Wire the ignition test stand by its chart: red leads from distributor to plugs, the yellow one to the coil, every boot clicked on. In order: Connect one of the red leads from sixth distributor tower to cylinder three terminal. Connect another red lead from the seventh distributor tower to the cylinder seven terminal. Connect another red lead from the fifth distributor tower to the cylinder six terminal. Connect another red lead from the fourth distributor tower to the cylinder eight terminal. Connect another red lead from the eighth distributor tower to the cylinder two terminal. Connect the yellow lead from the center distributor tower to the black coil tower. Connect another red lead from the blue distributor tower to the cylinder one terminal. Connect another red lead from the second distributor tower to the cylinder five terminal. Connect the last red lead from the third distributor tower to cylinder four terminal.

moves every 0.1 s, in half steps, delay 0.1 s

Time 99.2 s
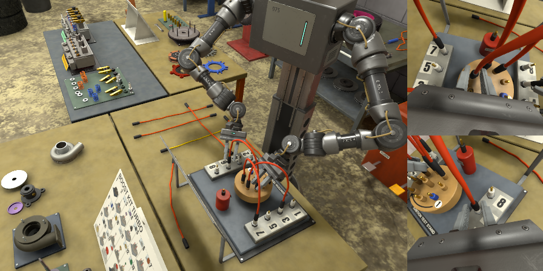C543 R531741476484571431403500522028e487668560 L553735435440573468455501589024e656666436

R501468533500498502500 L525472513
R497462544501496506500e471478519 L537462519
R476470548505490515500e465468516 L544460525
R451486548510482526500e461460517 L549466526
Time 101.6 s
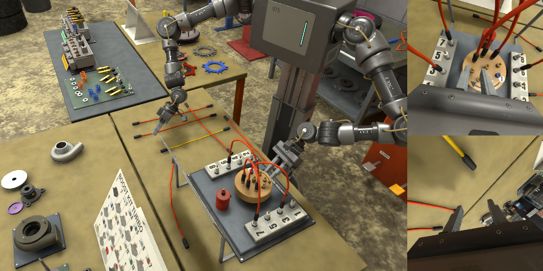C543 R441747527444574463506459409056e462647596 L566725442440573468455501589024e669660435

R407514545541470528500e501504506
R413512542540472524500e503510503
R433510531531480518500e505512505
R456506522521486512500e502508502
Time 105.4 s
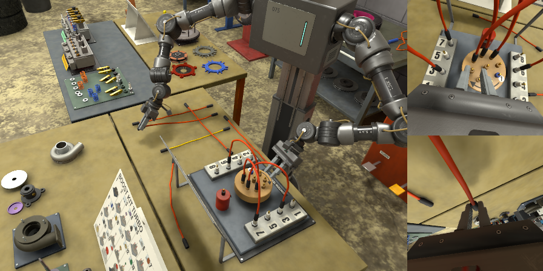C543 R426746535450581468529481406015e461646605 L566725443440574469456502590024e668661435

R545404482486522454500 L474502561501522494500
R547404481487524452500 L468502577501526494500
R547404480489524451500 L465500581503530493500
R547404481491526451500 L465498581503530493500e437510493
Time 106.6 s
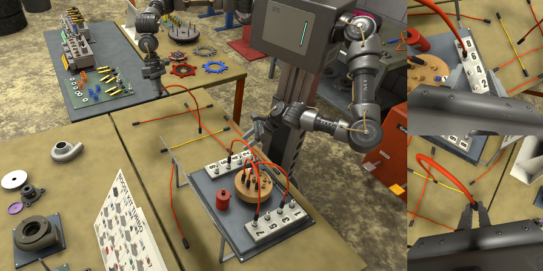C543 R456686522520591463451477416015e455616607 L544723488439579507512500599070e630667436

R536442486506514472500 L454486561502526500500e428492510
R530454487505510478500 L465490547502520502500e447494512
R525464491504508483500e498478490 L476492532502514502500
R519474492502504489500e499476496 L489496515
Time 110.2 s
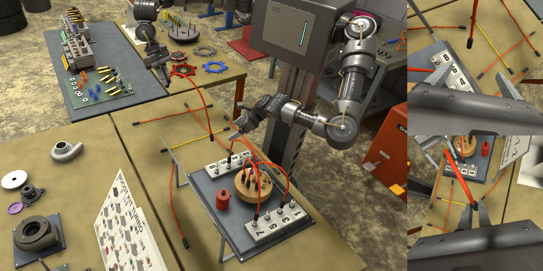C543 R465672519537586464439493421015e455610604 L534720500441579519530499595099e618666438

hold
hold
hold
hold
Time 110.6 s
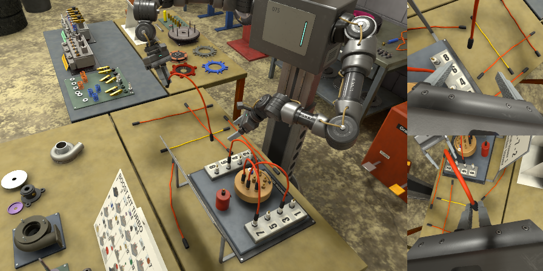C543 R465672519537586464439493421015e455610604 L534720500441579519530499595099e618666438

hold
hold
L489508498500500498460
L474520495498500498460
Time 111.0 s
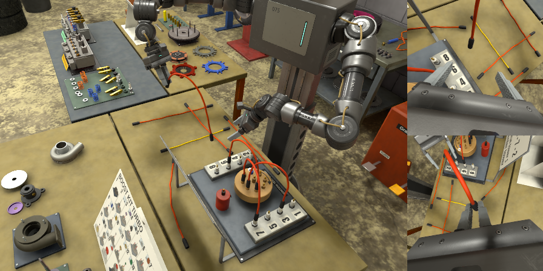C543 R465672519536586464439493421015e455610604 L534721500442579519530499595099e617666439

L454534494497502497460
L439544493497502495500
L433542494497500495460
L434532500495500495470
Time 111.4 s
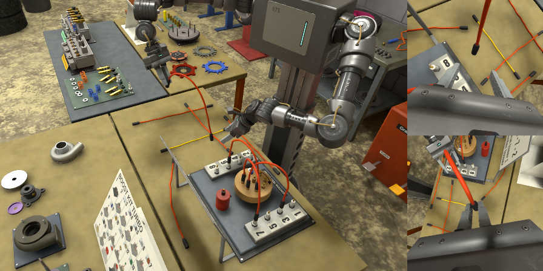C543 R465672519536586464439493421015e455610604 L524728499444581518531500595062e611668442

L441518509
L448508514
L460502513
L474500510
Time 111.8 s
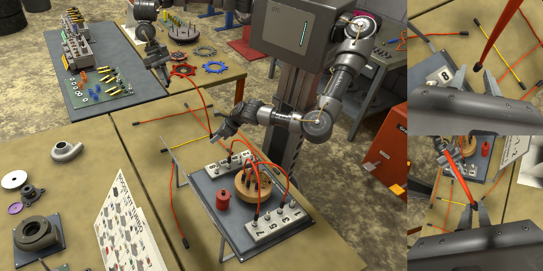C543 R465672519536586464439493421015e455610604 L511731501446582517531501595039e599669450

L487500505
hold
hold
L502500500500500500460
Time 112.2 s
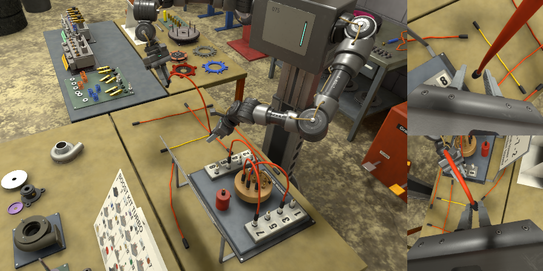C543 R465672519537586464439493421015e455610604 L510732502445582517531501595039e597669451

hold
hold
hold
hold
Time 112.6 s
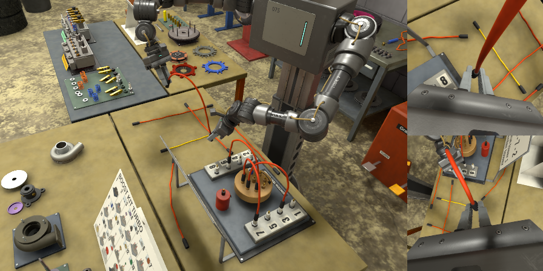C543 R465672519537586464439493421015e455610604 L510732502446582517531501595015e598669451

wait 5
L502500498
hold
hold
hold
R507504492500504500500 L510494500500498502500
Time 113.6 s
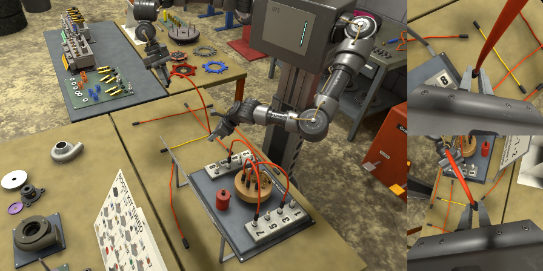C543 R465672519537586464439493421015e455610604 L510732501445582517531501595015e598669450

R517512484498508500500 L523486501500494502500
R534528470498514498500 L545472498500490500500e526494478
R546540459498520498500 L563462497500486500500e533490472
R555546451496524499500 L574458490498484502500e542490468
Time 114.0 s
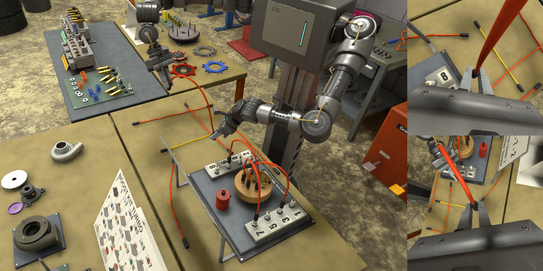C543 R468675516535586462435493424015e455613603 L514729501444582515528501596015e601669448

R554546449495526497500 L577460485498484502500
R554550449495526497500 L578462473500484502500
R554552449495526497500 L576466463500484502500
R555554451495526497500 L572474454498484502500
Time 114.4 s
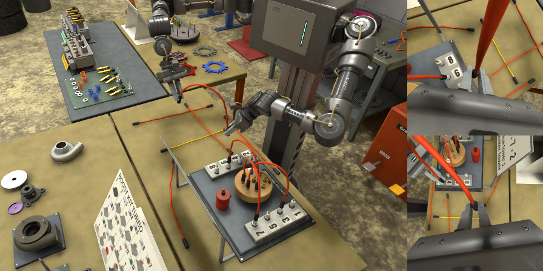C543 R479685506529584454423492437015e456622599 L530720498441581508517502599015e610667442

R553554452495526495500 L566478447498484502500
R549552454493524495500 L560484438500484502500
R549554454493524495500e515548466 L554490431500484502500
R551558454493524495500 L551496423498484502500
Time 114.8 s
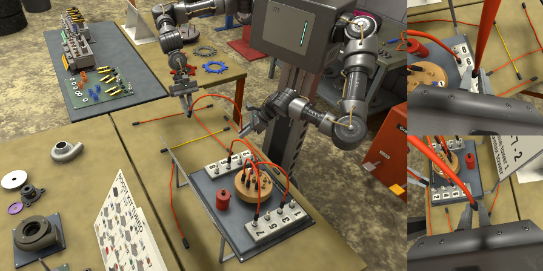C543 R491697495521581446412493454015e459635590 L544715486439580500504502600015e628663434

R553560452493524495500 L546500418499484504500
R551560454493524495500 L538506414499484504500e604488489
R549558454493524495500 L533512415501484504500e595488494
R549558454492522493500 L528516414501484506500e586490502
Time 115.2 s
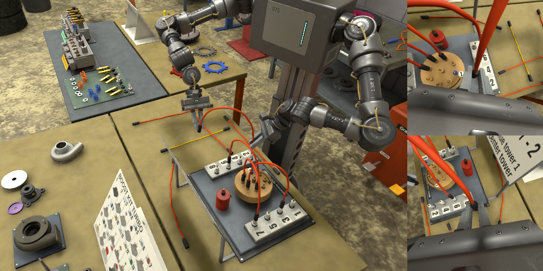C543 R500708486515578440405494468015e463644584 L552716471438578494494503600015e644661431

R549562454492522493500 L526520412499484506500e581492505
R548560457490522494500 L524522415499486506500
R546556459490522494500 L523524419499486504500
R543550462492520493500 L519522428499486504500
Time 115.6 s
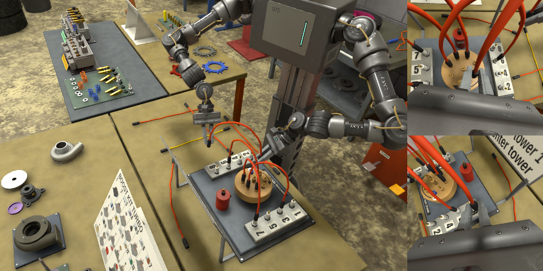C543 R510720477509575434401497483015e471657577 L558720454437576488483502599015e660659432

R537544465493518495500 L517520437499488504500
R527534476495512497500 L513514454501492504500
R515520486496506499500e518516490 L506508472500496502500
R505506495498502498500 L502504489500498500500
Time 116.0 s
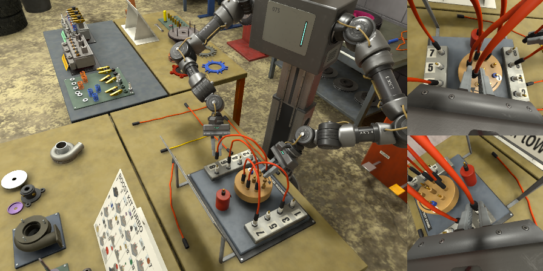C543 R518730469503571430400500496015e480669572 L561724440435574482475501597015e667658433

R500502500 L500502498
hold
hold
hold
